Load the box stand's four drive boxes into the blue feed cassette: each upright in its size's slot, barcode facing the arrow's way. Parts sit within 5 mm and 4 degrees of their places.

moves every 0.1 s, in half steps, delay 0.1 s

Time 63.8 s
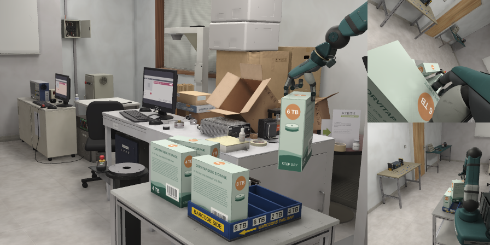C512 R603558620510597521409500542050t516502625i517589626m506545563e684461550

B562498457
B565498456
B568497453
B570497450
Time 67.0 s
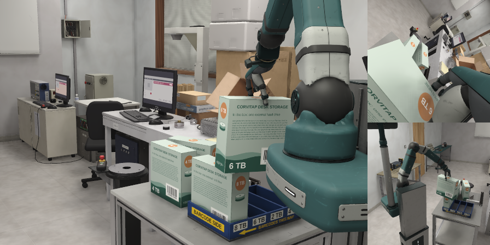C512 R565558599522597508467500594050t517502625i517589626m506545563e569461492

B545498458
B549498453
B553498449
B556497446
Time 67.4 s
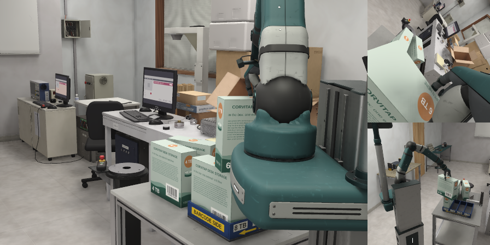C512 R563558599523597504481500598050t517502625i517589626m506545563e553461493

R497492499 B560497442
B563497440
B565496436
R497494499 B567496433
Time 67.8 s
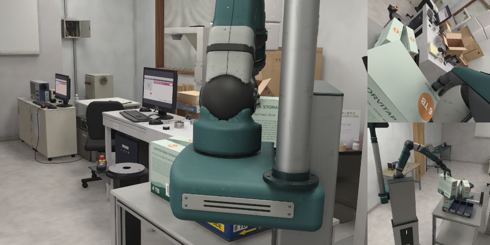C512 R562558600524597500500500600050t517502625i517589626m506545563e533461497

B570496433
B571495431
B572495428
B573495429
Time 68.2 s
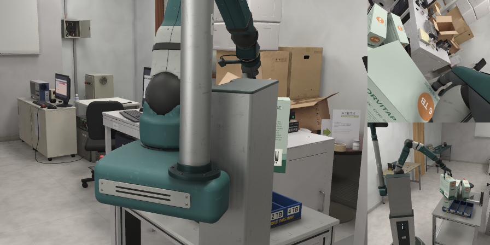C512 R561558601523597495521500598050t517502625i517589626m506545563e512461507

B574495428
B574495428
B574495429
B573495429
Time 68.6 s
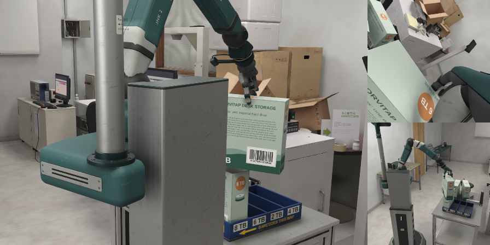C512 R560558603521597490542500591050t517502625i517589626m506545563e491461522

B571495430
B570495432
B568495434
B566495436
